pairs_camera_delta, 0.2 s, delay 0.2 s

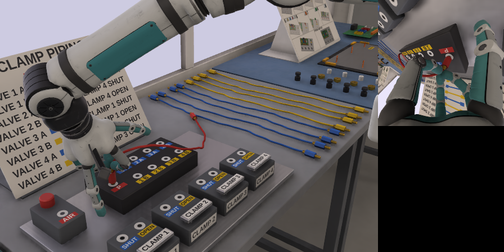R -156 82 881, 27 55 79, -87 -22 44, 1, tips 0 -8 133, 94 -31 143, 4 8 133, -6 6 133, -94 -31 143. Base. Camera 558, -1 -89 -45

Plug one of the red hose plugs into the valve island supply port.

position x=+0 y=+11 z=+4 rotation rx=-0.2 ry=+0.0 rz=+0.0 grip=-1 thumb thumb_x=+0 thumb_y=+12 thumb_z=-10 index index_x=-5 index_y=+2 index_z=+2 middle middle_x=-6 middle_y=-10 middle_z=-8 ring ring_x=+8 ring_y=-9 ring_z=-9 little little_x=+5 little_y=+1 little_z=+2 | base forward=+0 left=+0 turn_left=+0.0
